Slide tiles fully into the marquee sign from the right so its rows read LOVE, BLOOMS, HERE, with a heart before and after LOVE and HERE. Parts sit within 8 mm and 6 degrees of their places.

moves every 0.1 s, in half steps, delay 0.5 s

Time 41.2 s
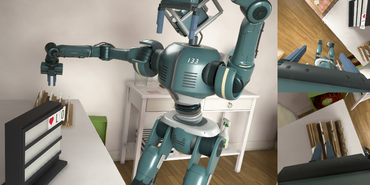C516 R393625663493594533598500519015e462574682 L531526503500600499421500561110e599496524

R498542502
R500544502
R500540500
R500532498
R500518498
R500506500
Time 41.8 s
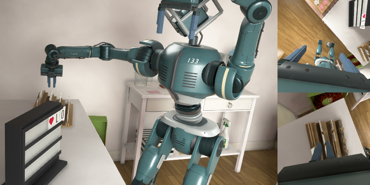C516 R393628663493594533598500520015e462574682 L531526503500600499421500561110e599496524

hold
hold
R500500500500500500485
hold
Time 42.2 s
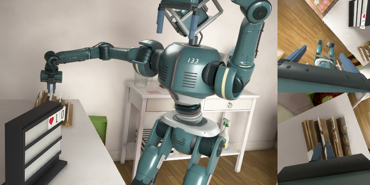C516 R393636663493594533598500520015e462573681 L531526503500600499421500561110e599496524

hold
hold
R500498500
R500484500
R500466500
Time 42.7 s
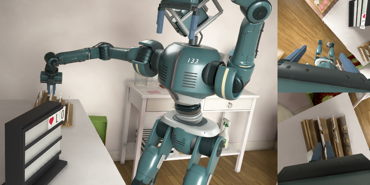C516 R393637663493594533598500520011e462573681 L531526503500600499421500561110e599496524

R500442500
R503420496500496500500e502504502
R511408475497486496500e502508500
R525410447493472491500
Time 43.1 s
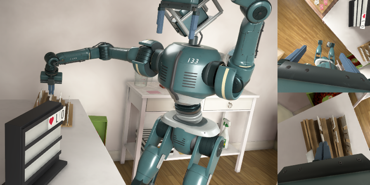C516 R393637663493594533598500520002e462573681 L531526503500600499421500561110e599496524

R540438413488450486500
R552470386482428483500
R557488373480414483500
R560494369478406485500e493500493
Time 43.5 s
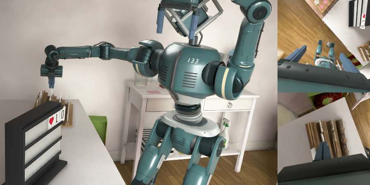C516 R393625663493594533598500521002e463574682 L531526503500600499421500561110e599496524

R558496369477404491500e489504488
R558496367476402497500
R560496369477404503500
R560498369477402507500
